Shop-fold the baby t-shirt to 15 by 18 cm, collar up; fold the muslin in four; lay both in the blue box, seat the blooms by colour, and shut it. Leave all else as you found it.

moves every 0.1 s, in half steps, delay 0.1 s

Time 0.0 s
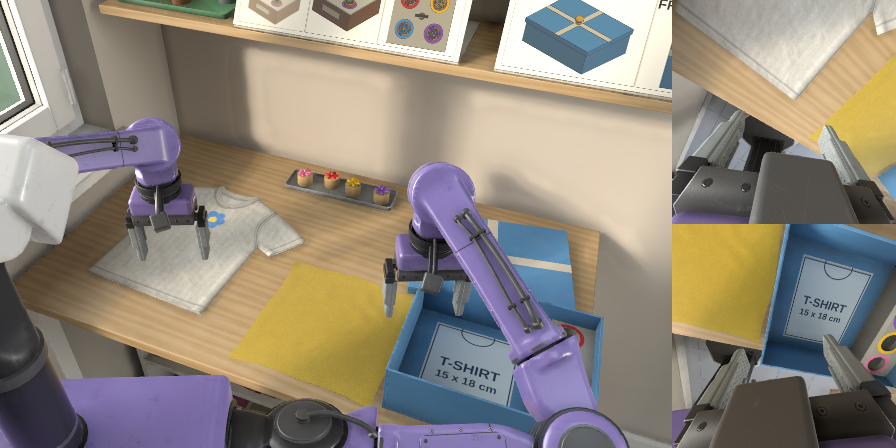C540 R535669404500600500600500504094e566648334 L433674439500600500600500504094e383598375

hold
L500500497500502500500
L504502492500504500493
L506504482500510500500
L511506473500516500493
L513510461500524500500
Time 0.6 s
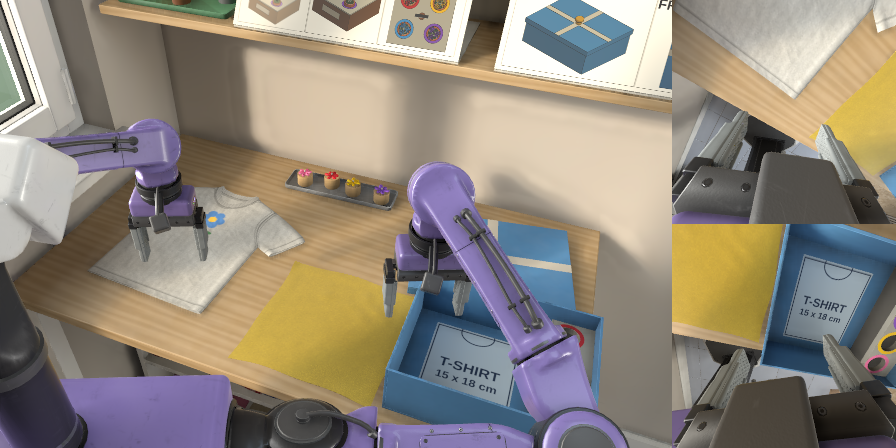C540 R535669404500600500600500504094e566648334 L434674437500600500600500502080e383597374

L518514452500530500492
L519516444500536500500
L524516437500540500492
L524518434500542500500
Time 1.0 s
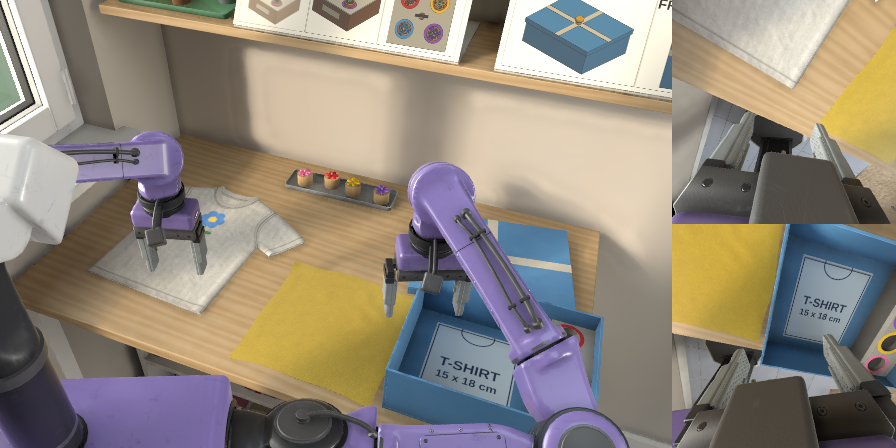C540 R535669404500600500600500504094e566648334 L436676432500600500599500489072e382595372

L524518431500542500493
L525518433500542500500
L524518434500540500495
L523516440500538500500
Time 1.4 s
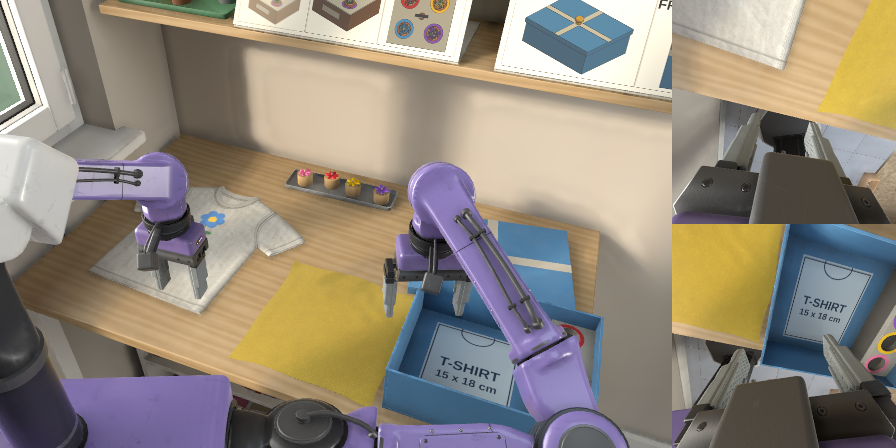C540 R535669404500600500600500504094e566648334 L440679421500600501594500466052e381593369

L518514446500534500500
L514510457500526500500
L512508467497520500500
L508506478
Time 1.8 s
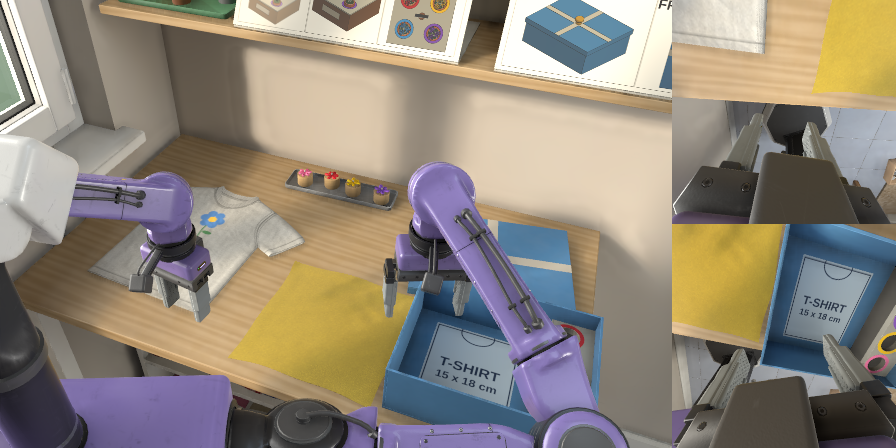C540 R535669404500600500600500504094e566648334 L443681413500600501587500450052e380592368

L504504489499508498497
L501502494500504500497
hold
hold
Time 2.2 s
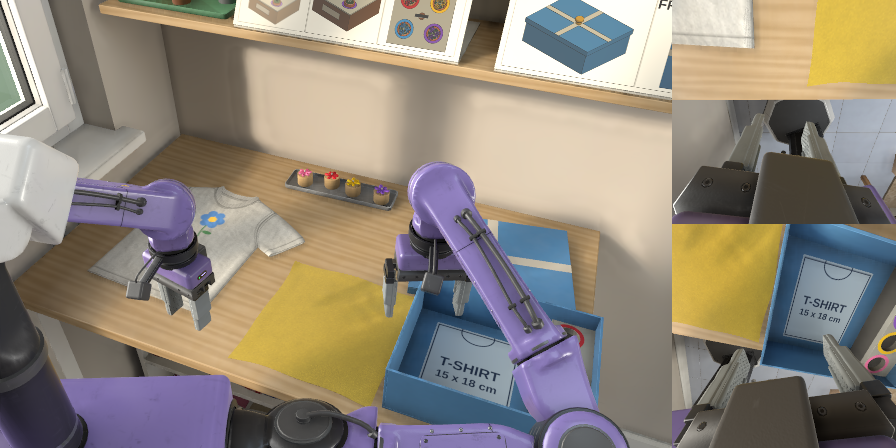C540 R535669404500600500600500504094e566648334 L444682411500600500584500446049e380592368

L500500500
hold
hold
B501500501
B510500506
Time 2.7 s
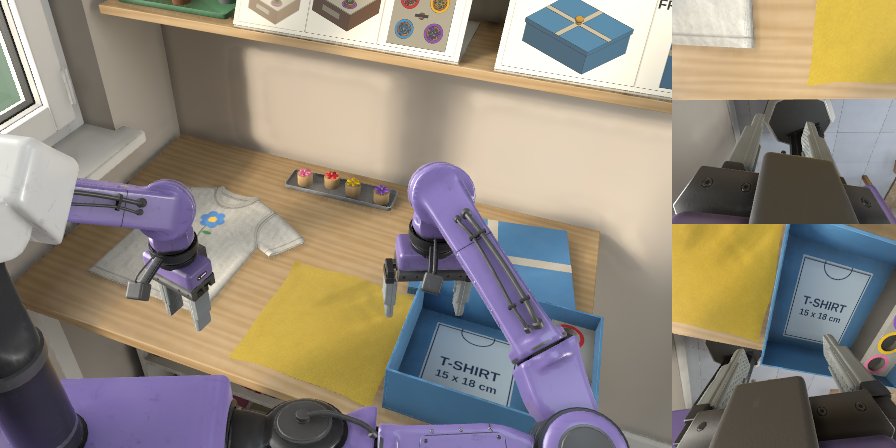C540 R535669404500600500600500504094e566648334 L443682411500600500584500446049e380592368

B525500514
B542501524
R496504511 B553502531
L496504508 B558502534
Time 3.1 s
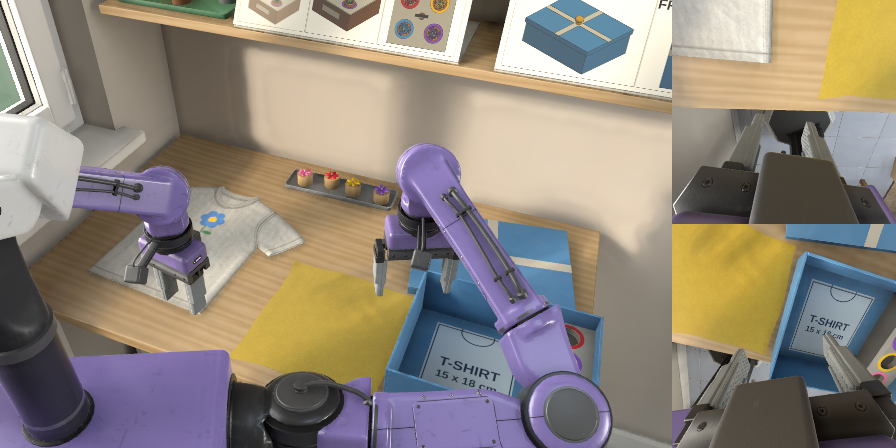C540 R529669424500600500599500510094e564648356 L437682425500600500587500451049e376592379

B556502531
B547501526
B533501519
B516500509
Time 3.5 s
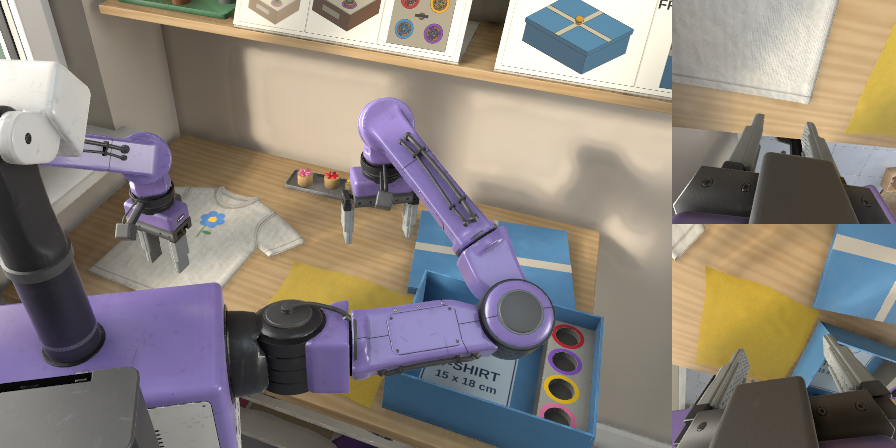C540 R518669451500600499598500518094e559648385 L427682445500600500591500458049e370592394

L502496493
R504496492
hold
hold
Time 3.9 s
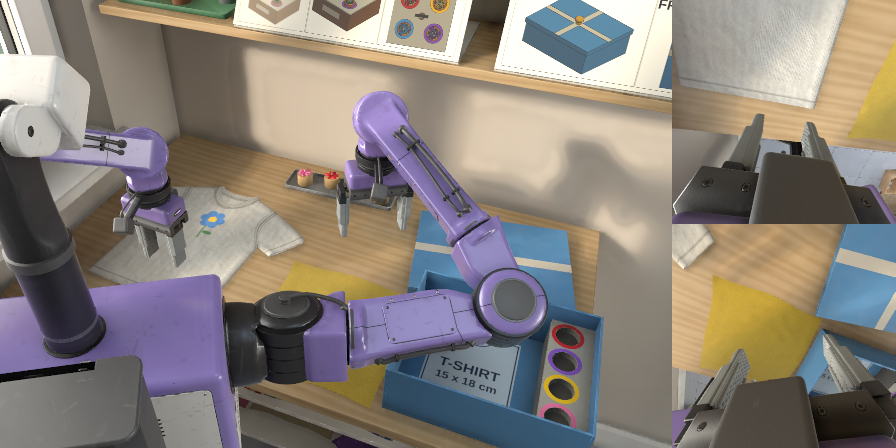C540 R518669451500600500598500518094e558648386 L427681445500600500591500458049e370592394

hold
hold
hold
hold
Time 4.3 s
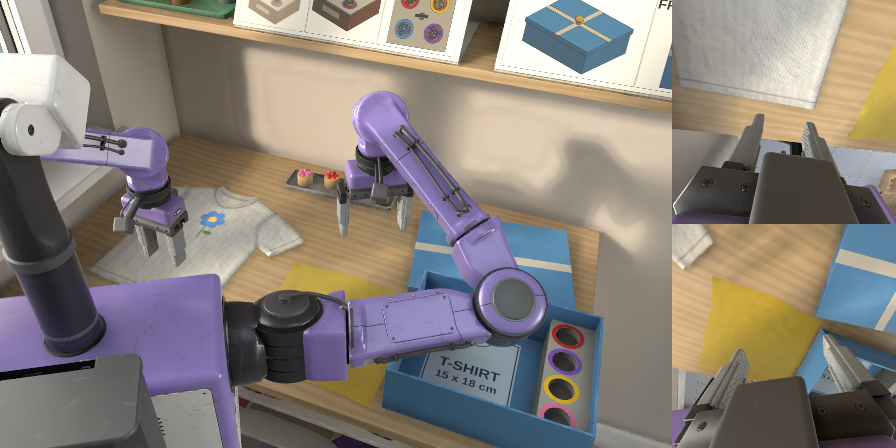C540 R518669452500600500598500518094e558648386 L427682445500600500591500458049e370592394

hold
R493502508500502500500 L500502500
R487504513500504500495 L500504500
R473506527500508500500 L502508499
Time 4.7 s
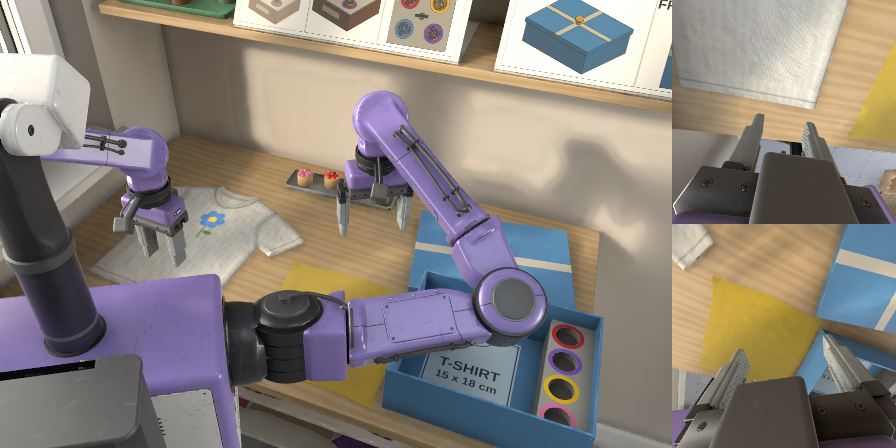C540 R518669452500600500598500518092e558648387 L427682446500600500591500458049e370592394

R459510541500512500495 L501514502500500500497
R444516558500518500500 L504518502
R433520570500522500493e474524601 L504522502
R423522580500524500500e464516609 L504524502e508502509
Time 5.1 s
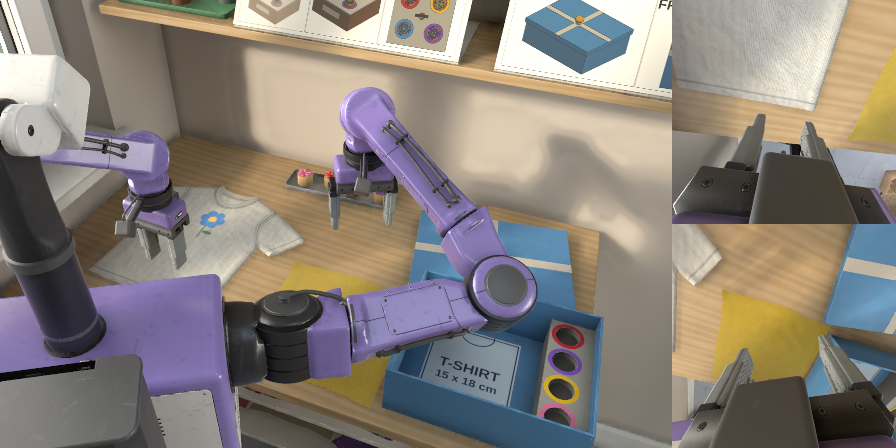C540 R511671460500600500600500510077e556651398 L427684446500600500591500458046e371593395

R414526588500526500494e457510612 L504526502e509508511
R406526594502528499500 L504526502
R404528598502530499494 L503526500
R403530599502530499500 L503524500
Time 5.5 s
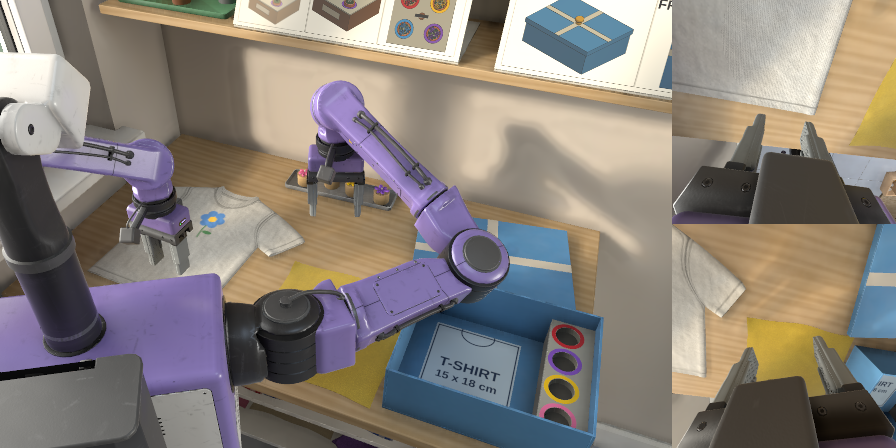C540 R498675473500600499600500496065e549652415 L428688446500600500591500458046e372594397

R404532598503530500495 L503526500
R408534593503528500500 L503526500
R414534588503526500496 L503528500
R419536581503524500500 L503530500
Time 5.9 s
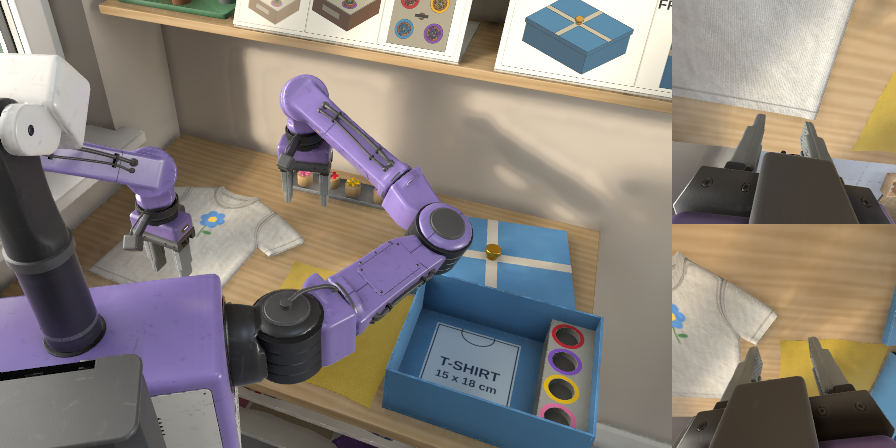C540 R484680487500600499598499481056e538653430 L428692446500600500591500458046e373595398

R423538580503524500495 L503532500
R423544580501524502500 L503532500
R423548580501524502497e416522558 L502534499e508508509
R425552576501522502500e414526552 L500532500e509512514
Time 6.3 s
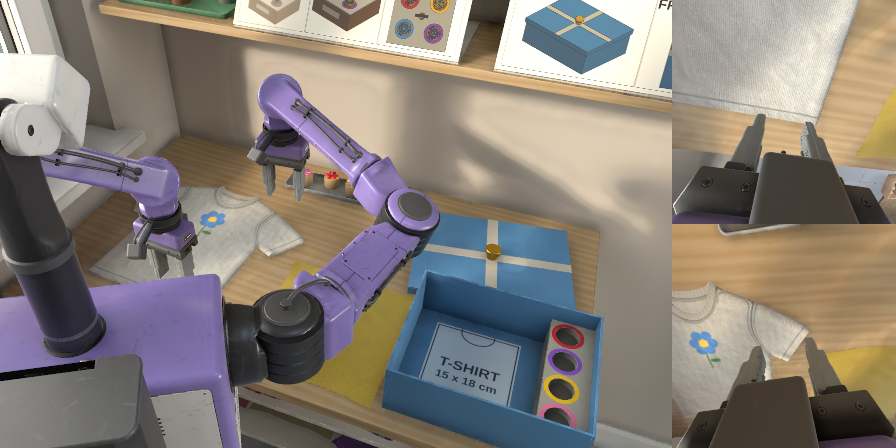C540 R475685497500600499596500471048e530654437 L429696446500600500591500458046e375596399

R430554572503520500500e419530543 L500532500
R441554561503516500500 L501530502
R452554549503512500500 L503530500
R465554536 L503528500
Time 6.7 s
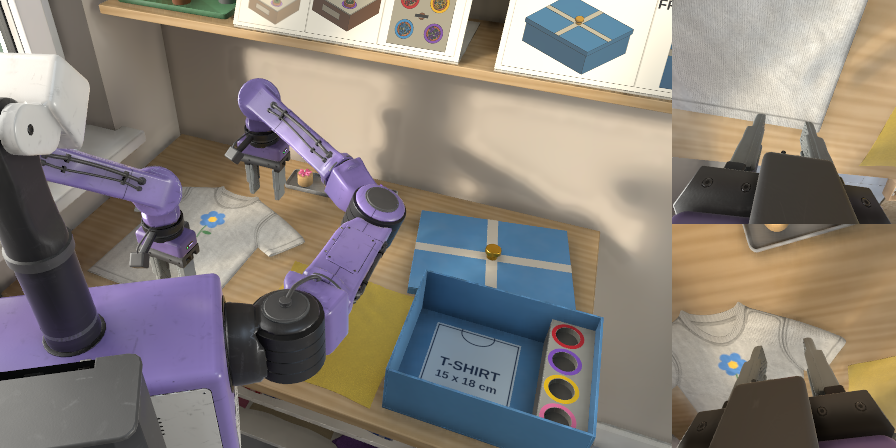C540 R464693508500600499592500461048e517657445 L429701446500600500591500458046e376598401

R475552526503504500497 L503524500
R484552518 L501522502
R487550513e486530501 L500518500
R490544510 L500514500
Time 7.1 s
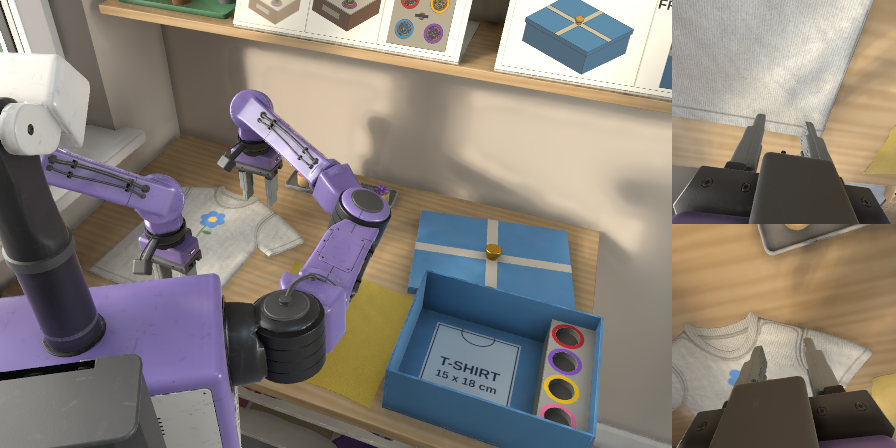C540 R460702512500600500591500459048e511662447 L429705446500600500591500458046e378600403

R493534508500500500500 L502510499
R495522504
hold
R500504500 L500500500
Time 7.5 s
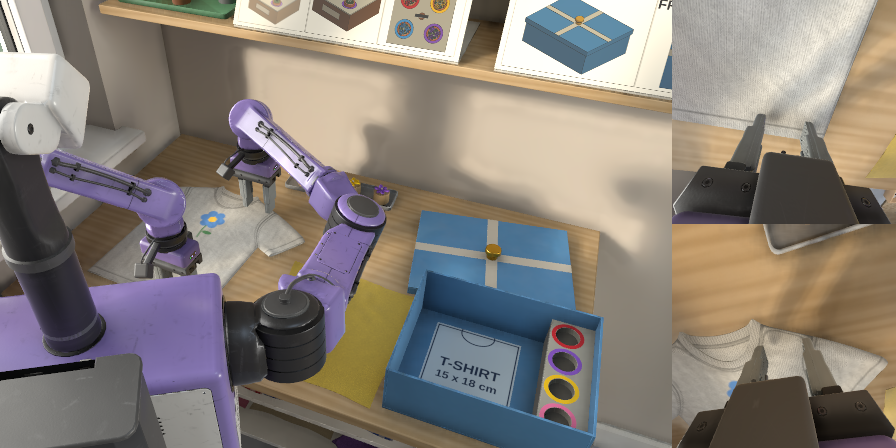C540 R459706513500600500591500459045e510664447 L429706446500600500591500458046e378600403

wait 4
R500500500 L500502500
R500504500 L500504500
R500506500 L500508500
R500510500 L500510500
